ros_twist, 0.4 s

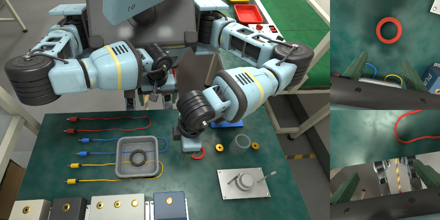R 305 33 48, 0 1 -100, 0 -100 -1, 110. L 504 101 66, 0 -1 -100, 100 -5 0, 68. Base. Camera 739 -3 644, -55 8 -83, 11 99 2

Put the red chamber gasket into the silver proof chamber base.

right_twist: {linear: {x: 0.000, y: 0.000, z: 0.000}, angular: {x: 0.00, y: 0.00, z: 0.00}}
right_gripper: {position: 0.110}
left_twist: {linear: {x: -0.003, y: 0.120, z: -0.003}, angular: {x: 0.00, y: 0.00, z: 0.00}}
left_gripper: {position: 0.068}
cmd_vel: {linear: {x: 0.000, y: 0.000}, angular: {z: 0.000}}
